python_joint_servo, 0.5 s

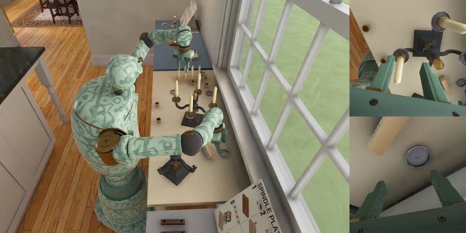R joints 112 9 -114 80 -119 84 -106, 598 -51 95, 31 -11 -94, 44 90 3, 71. L joints 148 64 -108 107 -116 139 -128, 411 342 335, 0 0 -100, 87 -48 0, 42. Torso joints 270. Base. Camera 308 -816 1023, 4 74 -68, 100 -5 0
right.servo_j([1.948, 0.162, -1.984, 1.391, -2.076, 1.465, -1.842])
right.gripper.move(0.071)
left.servo_j([2.583, 1.124, -1.883, 1.873, -2.018, 2.420, -2.230])
left.gripper.move(0.042)
torso.move(0.270)
base.move(0.000, 0.000, 0.000)

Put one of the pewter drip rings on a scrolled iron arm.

right.servo_j([1.894, 0.063, -2.001, 1.248, -2.070, 1.426, -1.959])
left.servo_j([2.583, 1.123, -1.884, 1.873, -2.020, 2.420, -2.229])
